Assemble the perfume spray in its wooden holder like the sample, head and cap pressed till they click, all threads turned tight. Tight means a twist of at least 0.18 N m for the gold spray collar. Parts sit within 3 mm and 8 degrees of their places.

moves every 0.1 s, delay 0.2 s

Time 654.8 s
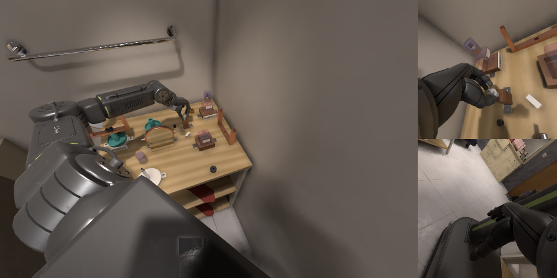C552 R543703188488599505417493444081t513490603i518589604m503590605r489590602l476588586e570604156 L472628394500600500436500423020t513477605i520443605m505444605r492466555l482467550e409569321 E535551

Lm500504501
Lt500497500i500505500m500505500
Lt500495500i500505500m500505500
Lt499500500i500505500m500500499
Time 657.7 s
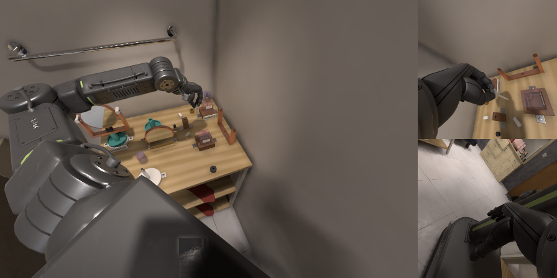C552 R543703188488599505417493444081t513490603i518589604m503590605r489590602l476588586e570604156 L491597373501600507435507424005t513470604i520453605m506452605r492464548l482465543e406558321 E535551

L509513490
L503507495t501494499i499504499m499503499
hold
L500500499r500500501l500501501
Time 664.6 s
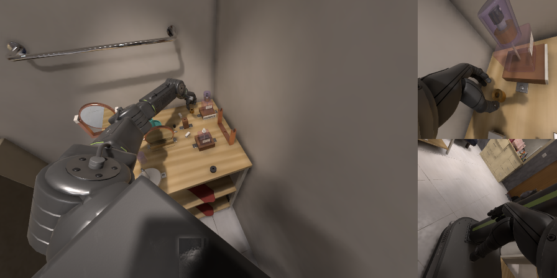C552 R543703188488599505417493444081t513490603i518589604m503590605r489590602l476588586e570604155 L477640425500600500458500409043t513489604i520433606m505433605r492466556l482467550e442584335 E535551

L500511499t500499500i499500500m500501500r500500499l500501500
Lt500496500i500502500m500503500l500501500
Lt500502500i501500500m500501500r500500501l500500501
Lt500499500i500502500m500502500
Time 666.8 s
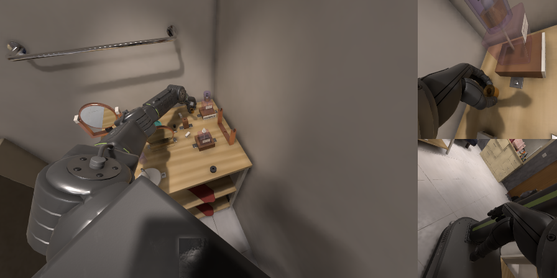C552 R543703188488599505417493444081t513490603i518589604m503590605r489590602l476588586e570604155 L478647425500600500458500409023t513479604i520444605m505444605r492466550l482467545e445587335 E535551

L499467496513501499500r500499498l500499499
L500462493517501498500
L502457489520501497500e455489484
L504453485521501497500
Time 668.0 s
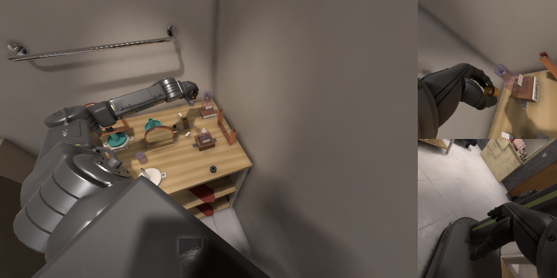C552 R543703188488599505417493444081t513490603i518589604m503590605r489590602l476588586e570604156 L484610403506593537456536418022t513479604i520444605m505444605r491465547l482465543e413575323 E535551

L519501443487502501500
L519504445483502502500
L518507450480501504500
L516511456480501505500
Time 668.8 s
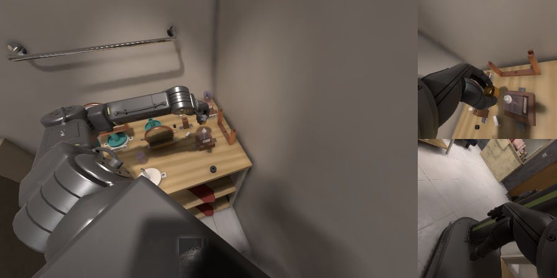C552 R543703188488599505417493444081t513490603i518589604m503590605r489590602l476588586e570604156 L496614368502600505453506412022t513479604i520444605m505444605r491465547l482465543e411574322 E535551

hold
hold
Lt501492499i499505499
L500501500
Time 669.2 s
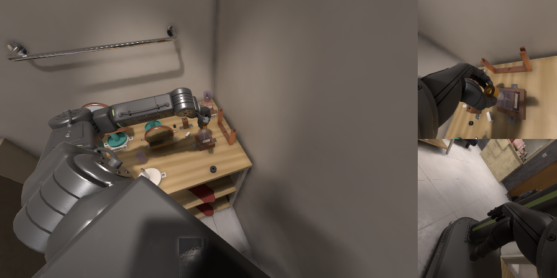C552 R543703188488599505417493444081t513490603i518589604m503590605r489590602l476588586e570604156 L497617366500600500453500412023t512479604i521444605m505444605r491464547l482465543e413577323 E535551

L500508500
L500516500
L500519500
L499518499
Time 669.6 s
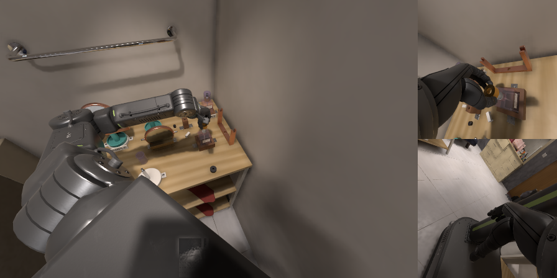C552 R543703188488599505417493444081t513490603i518589604m503590605r489590602l476588586e570604156 L497618366500600500452500412023t512479604i521444605m505444605r491464547l482465543e413577323 E535551

L500512499
L500508499
L500505500
L500504500
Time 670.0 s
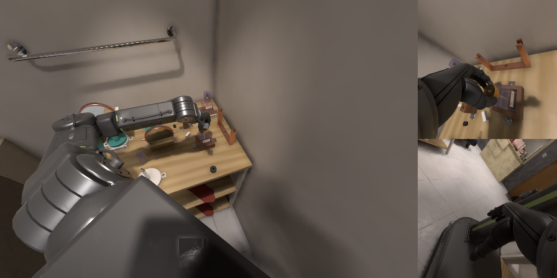C552 R543703188488599505417493444081t513490603i518589604m503590605r489590602l476588586e570604156 L497624366500600500452500412023t512479604i521444605m505444605r491464547l482465543e414579322 E535551

L500504500
L500503499
hold
Lt502491498i499506499m500503500
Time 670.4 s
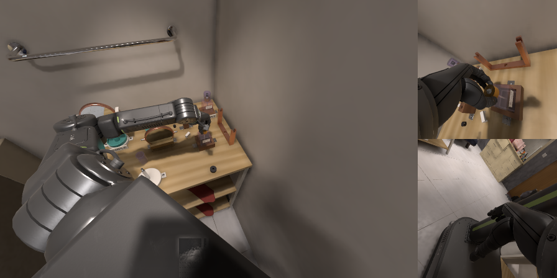C552 R543703188488599505417493444081t513490603i518589604m503590605r489590602l476588586e570604156 L497626366500600500453500412023t513479604i521444605m505444605r491464547l482465543e414580322 E535551

Lt502490498
Lt502488497i498507498m500504499
hold
Lm500505499
L500501499500502501500t502487497i499508498
L500500499500507501500
L500500499500522501500
L499501498499540501500
L499501499499555500500
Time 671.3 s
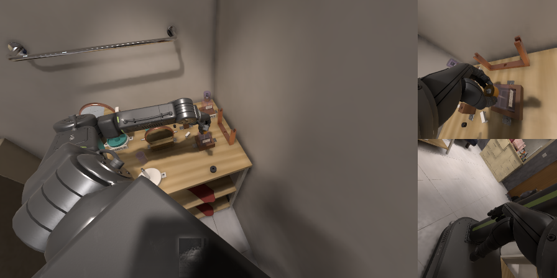C552 R543703188488599505417493444081t513490603i518589604m503590605r489590602l476588586e570604156 L497626366500600500450500413022t513479604i520444605m505444605r491464547l482465543e414580322 E535551

L499501500499563500500
L499501501500566499500
L500500500500567498500
L500500499499564498500
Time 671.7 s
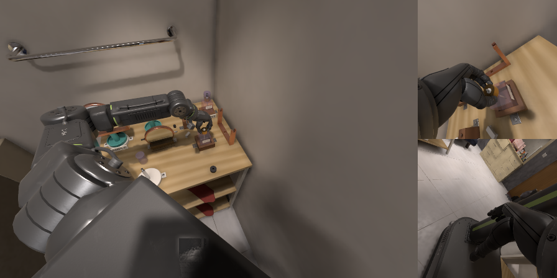C552 R543703188488599505417493444081t513490603i518589604m503590605r489590602l476588586e570604156 L497626366498600500411498455022t514478604i520444605m505444605r491464547l482465543e411573323 E535551

L500500499499558498500t499491498i499507499m500504499e534515519
L500499499499538499500t500497499i500502499m500501499e524503516
L500499499500514500500t500501500i500499500m500499500
L499500499500484500500t500501500i500499500
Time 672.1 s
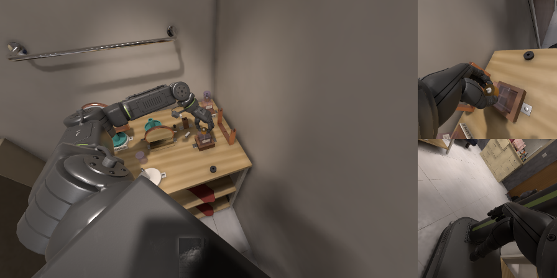C552 R543703188488599505417493444081t513490603i518589604m503590605r489590602l476588586e570604156 L497626366500600500404500530022t514478604i520443605m505444605r491464547l482465543e420579327 E535551

L499500499500461500500t500501500i500498500m500498500
L499500499500445500500t500502500i500498500m500497500
L499499499501437500500t500504500i500495500m500494500r500501501l500500501
L500498498501435500500t499504500
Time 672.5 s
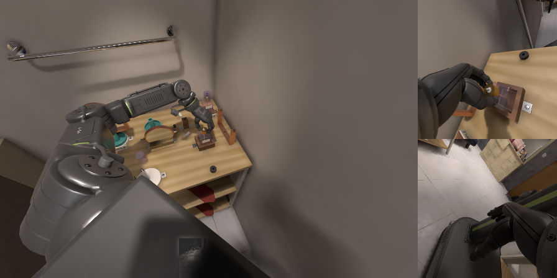C552 R543703188488599505417493444081t513490603i518589604m503590605r489590602l476588586e570604155 L497626366500600500405500531025t515480605i521442606m505443605r491464547l482465543e419576327 E535551

L501498497501435499500i499498500m500497500r500502505l501502504
L502498498501435498500t499501500r500501504l501502505
L502498500502435498500t499500500e512518504
L502497501502447498500r500500502
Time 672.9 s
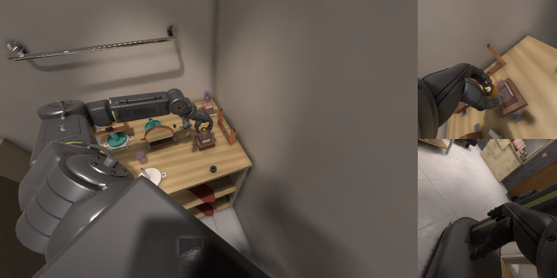C552 R543703188488599505417493444081t513490603i518589604m503590605r489590602l476588586e570604156 L497626366497600499414497449034t514484605i520437606m505437605r491465549l482465544e411570323 E535551

L501497501502463499500t499500500l500500501
L500499500501475500500r500500502l500500501
L499500500500480500500l500500501
L500500499500482500500r500500502l500500501e512505507
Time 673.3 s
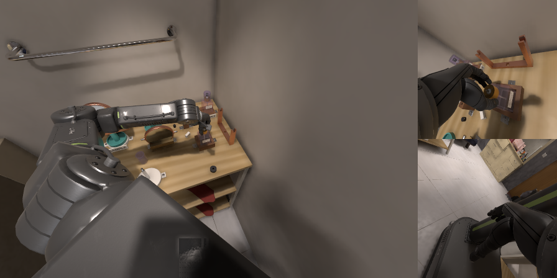C552 R543703188488599505417493444081t513490603i518589604m503590605r489590602l476588586e570604156 L497626366500600500463500407035t513484605i520437606m505437605r491466553l482467548e415576325 E535551

L502499498500484500500e513486515
L503499498500484501500e515465524
L501500499499483501500r500500501l501500501e517452527
L499500500499481500500e521447526
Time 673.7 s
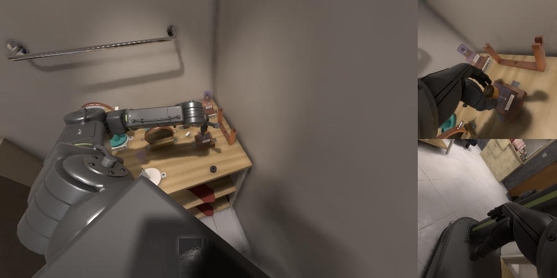C552 R543703188488599505417493444081t513490603i518589604m503590605r489590602l476588586e570604156 L497626366501600500483500401035t513484605i520437606m505437605r491466554l482467549e419578327 E535551

L497499500500481500500e525447523
L497498501500480501500e530451521
Re500501500 L496498501500480501500e531456517
L497499501500481501500e532461513
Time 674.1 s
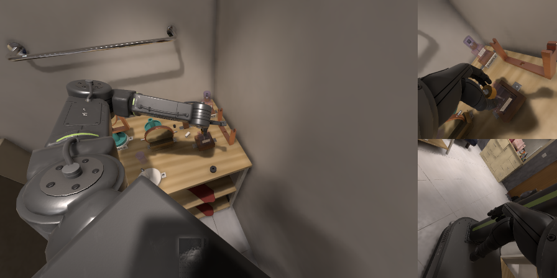C552 R543703188488599505417493444081t513490603i518589604m503590605r489590602l476588586e570604156 L498626365501600500507500400035t513484605i520437606m505437605r491466555l482467550e426561336 E535551

L498499500500481501500e530469510
L499499500500478501500e535471509
L499499499500467501500e548466508
L499498500500458501500t500497500i500504500m500504500e556466506
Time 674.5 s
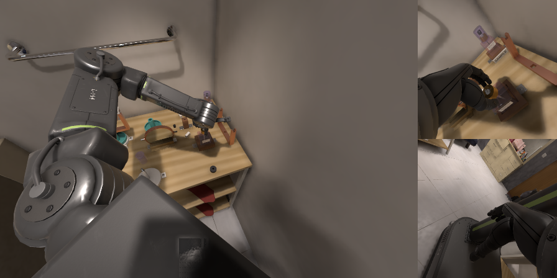C552 R543703188488599505417493444081t513490603i518589604m503590605r489590602l476588586e570604156 L497626366501600500530500405035t513484605i520437606m505437605r491466556l482467550e437547341 E535551

L500498500500460501500t500491500i500510500m500509500e549475503
L501498499500470501500t500497500i500502500m500501500e534485501
L500500499t501493499i500502499m500502499r500500499l500500499
L499501499500501500500t501490497i499503498m500503498r500500497l500500498
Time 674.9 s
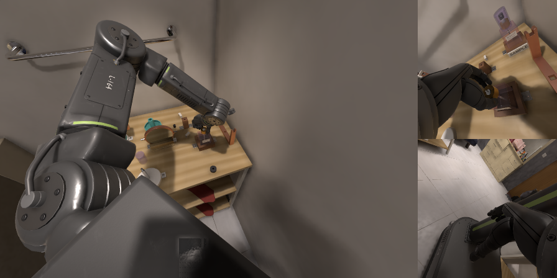C552 R543703188488599505417493444081t513490603i518589604m503590605r489590602l476588586e570604155 L497626366500600500568500427028t513482605i520441606m505441606r491466556l482467550e454536343 E535551

L499501499500526500500t501488497i499505499m500505498
L499500499500548500500t501487497i499507499m500506499l501500498e465499496
L499500499500562500500t501493498i500505499m500503499r500500498l501500498e446506492
L500500499499567499500t500491498i500506499m500504499r500500498e430519487
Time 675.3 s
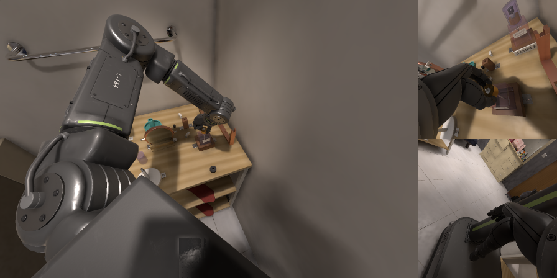C552 R542703188488599505417493444081t513490603i518589604m503590605r489590602l476588586e570604156 L497626366500600500570500429023t513478604i519442605m505442605r492466553l482467549e456534343 E535551

L500500498499569499500t500490498r500500498l500500498e420532479
L500500499500569499500t500488497i499506499m500504499r500500498l500500498e421540472
L499500499501567499500r500500498e432537469
L498500499501565499500r500500498l500500498e451529472
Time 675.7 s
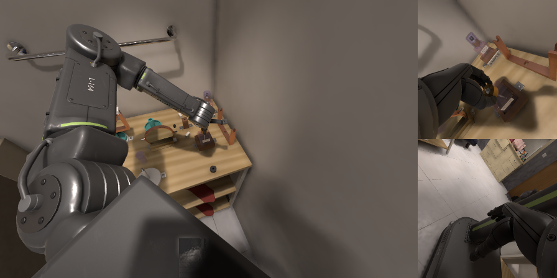C552 R543703188488599505417493444081t513490603i518589604m503590605r489590602l476588586e570604156 L497626366499600498500498400023t513478604i520442605m505443605r492466551l483467546e435539339 E535551

L498499500501559499500i499507498r500499498
L499499500501553498500e484507489
L499499501500548498500e494507497
Re500499500 L500499501500547499500e501510501
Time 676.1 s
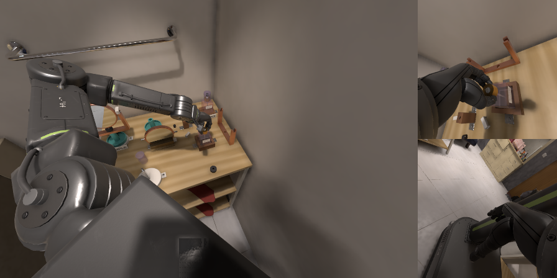C552 R543703188488599505417493444081t513490603i518589604m503590605r489590602l476588586e570604156 L497626366498600499428498430022t513477604i520442605m504442605r492466549l482467544e416549330 E535551

L500499501500548499500t499490497m501506498r500499499l500499499
Re499500500 L501499500500551499500e515513511
L501499500499558499500
L501499499499555498500
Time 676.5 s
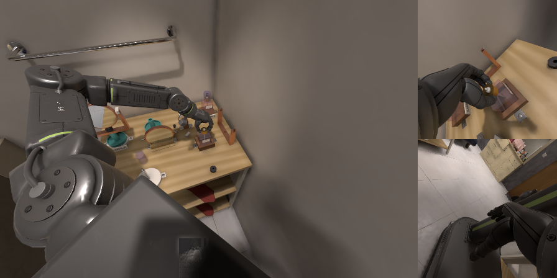C552 R543703188488599505417493444081t513490603i518589604m503590605r489590602l476588586e570604156 L497626366498600500402498482022t513477604i520442605m505443605r492465548l482467544e416552330 E535551

L501498499499537498500
hold
L500498498500505500500
hold
